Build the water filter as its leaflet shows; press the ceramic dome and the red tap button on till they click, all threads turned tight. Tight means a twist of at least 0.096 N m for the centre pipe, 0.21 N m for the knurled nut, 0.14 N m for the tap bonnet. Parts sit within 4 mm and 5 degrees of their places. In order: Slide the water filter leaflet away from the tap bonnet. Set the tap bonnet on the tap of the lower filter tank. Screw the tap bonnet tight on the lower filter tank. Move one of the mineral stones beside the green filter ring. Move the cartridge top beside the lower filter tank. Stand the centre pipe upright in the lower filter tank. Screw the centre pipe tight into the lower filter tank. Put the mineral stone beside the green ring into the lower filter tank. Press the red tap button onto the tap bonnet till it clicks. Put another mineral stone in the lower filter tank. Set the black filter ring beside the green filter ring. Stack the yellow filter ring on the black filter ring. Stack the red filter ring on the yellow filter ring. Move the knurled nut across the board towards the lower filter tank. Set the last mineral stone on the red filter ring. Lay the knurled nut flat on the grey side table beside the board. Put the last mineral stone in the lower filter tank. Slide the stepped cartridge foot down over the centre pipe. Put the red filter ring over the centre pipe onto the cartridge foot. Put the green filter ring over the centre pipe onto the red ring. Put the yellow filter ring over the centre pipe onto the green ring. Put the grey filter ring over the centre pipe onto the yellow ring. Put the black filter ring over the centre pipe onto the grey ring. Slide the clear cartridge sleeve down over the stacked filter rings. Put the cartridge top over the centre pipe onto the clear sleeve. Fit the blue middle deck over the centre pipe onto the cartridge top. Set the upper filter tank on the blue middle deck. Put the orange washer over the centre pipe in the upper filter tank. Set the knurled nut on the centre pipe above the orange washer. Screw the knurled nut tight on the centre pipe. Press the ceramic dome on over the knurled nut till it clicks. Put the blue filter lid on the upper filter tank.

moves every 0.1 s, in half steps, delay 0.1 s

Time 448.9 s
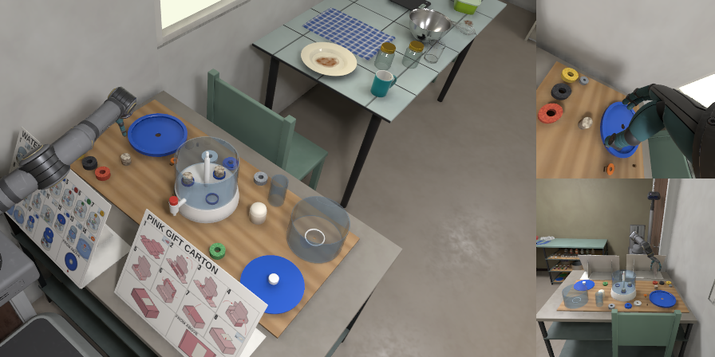C549 R408780533506600502461500592061t512503605i520576605m506576605e389726436

B510500499
B510500499
hold
hold
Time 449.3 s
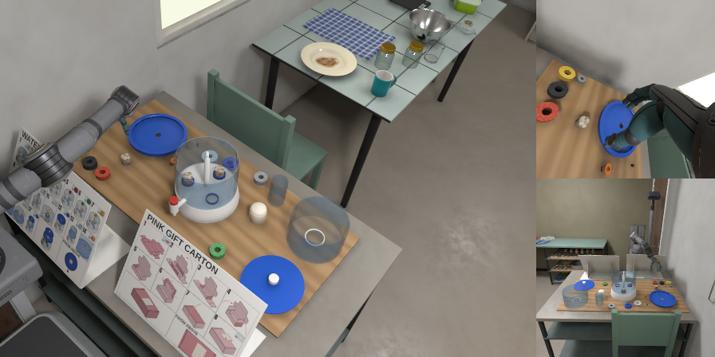C549 R410780535506600502461500592061t512503605i520576605m506576605e391726438

hold
hold
hold
hold
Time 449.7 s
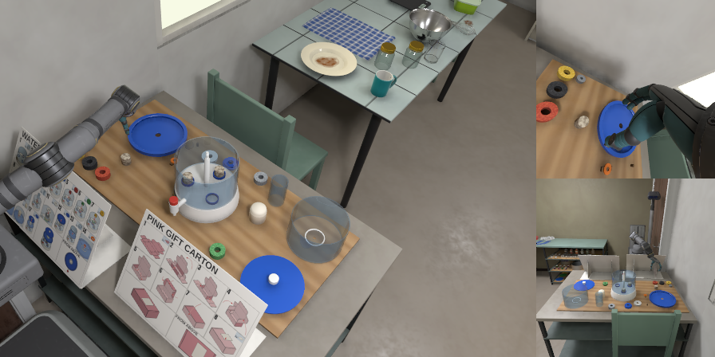C549 R410780535506600502461500592061t512503605i520576605m506576605e391726439

Re491488505
Re481478510
Re472470515
Re468470520
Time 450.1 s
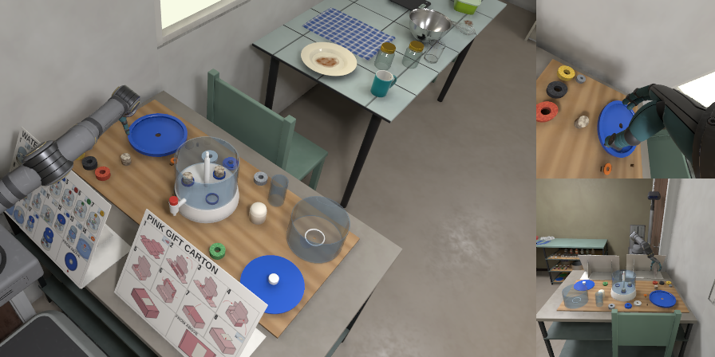C549 R410780535506600502461500592061t512503605i520576605m506576605e390724439

Re466472520
Re464474522
Re464478522
Re466480522
